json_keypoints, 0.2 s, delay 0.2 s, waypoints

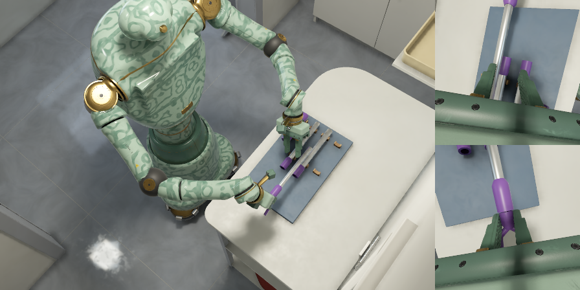R 606 -70 934, 18 38 -91, 98 5 21, 20. L 563 113 962, 37 -40 -84, -92 -6 -38, 38. Base. Camera 947 -492 2503, -35 26 -90, 74 67 -9
{"right": {"points": [584.6, -115.3, 1043.0, 586.5, -71.0, 929.7, 625.8, -69.0, 938.3]}, "left": {"points": [519.2, 161.1, 1062.3, 536.3, 110.9, 950.8, 589.9, 114.2, 972.6]}, "base": [0.0, 0.0, 0.000]}

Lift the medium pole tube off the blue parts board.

{"right": {"points": [590.5, -214.3, 1041.7, 602.1, -168.6, 930.9, 621.6, -167.7, 935.1]}, "left": {"points": [498.2, 177.8, 1038.5, 504.6, 127.3, 926.1, 559.9, 130.5, 942.7]}, "base": [0.0, -0.3, 0.000]}
